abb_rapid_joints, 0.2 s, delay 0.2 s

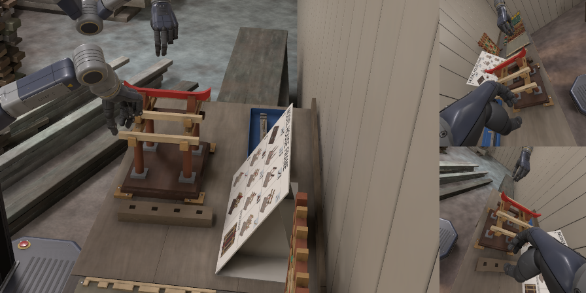R joints 63 52 -60 94 81 -94 -51, 452 -249 288, 0 -1 -100, 34 94 -1, 28, tips 15 25 124, 24 68 125, 6 68 125, -10 40 66, -22 39 60. L joints 54 45 -47 95 72 -102 -52, 455 233 290, 1 -1 -100, -33 94 -1, 28, tips 15 -25 125, 24 -68 125, 7 -68 126, -10 -40 66, -21 -39 59. Torso joints 704. Base. Camera 811 -1498 1026, -8 85 -52, 99 11 3
T_ROB_R: MoveAbsJ [63.3,52.3,-60.0,94.3,80.6,-94.3,-51.1], vmax, fine, tool0;
T_ROB_R: g_MoveTo 27.8;
T_ROB_R: Set_thumb [15.1,25.5,124.2];
T_ROB_R: Set_index [24.0,68.5,125.3];
T_ROB_R: Set_middle [6.3,68.0,125.2];
T_ROB_R: Set_ring [-10.1,40.2,65.9];
T_ROB_R: Set_little [-21.7,39.3,59.6];
T_ROB_L: MoveAbsJ [54.3,44.7,-46.8,95.0,71.8,-102.0,-51.6], vmax, fine, tool0;
T_ROB_L: g_MoveTo 27.9;
T_ROB_L: Set_thumb [15.0,-25.3,124.6];
T_ROB_L: Set_index [23.5,-68.2,125.0];
T_ROB_L: Set_middle [6.5,-68.1,125.5];
T_ROB_L: Set_ring [-9.8,-39.9,65.9];
T_ROB_L: Set_little [-21.1,-39.1,59.3];
Set_torso [703.7];
Set_base [0.0,0.0,0.0];

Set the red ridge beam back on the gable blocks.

T_ROB_R: MoveAbsJ [63.2,52.4,-60.0,94.3,80.7,-94.4,-51.0], vmax, fine, tool0;
T_ROB_R: g_MoveTo 27.9;
T_ROB_R: Set_thumb [14.4,25.4,124.2];
T_ROB_R: Set_middle [6.3,68.0,125.1];
T_ROB_R: Set_ring [-10.2,40.1,65.9];
T_ROB_R: Set_little [-21.0,39.5,59.1];
T_ROB_L: MoveAbsJ [56.6,44.7,-46.7,94.6,72.1,-103.1,-53.0], vmax, fine, tool0;
T_ROB_L: g_MoveTo 27.4;
T_ROB_L: Set_thumb [15.2,-25.4,124.6];
T_ROB_L: Set_ring [-9.9,-39.8,65.6];
T_ROB_L: Set_little [-21.5,-38.7,58.8];
Set_base [0.1,0.1,0.0];
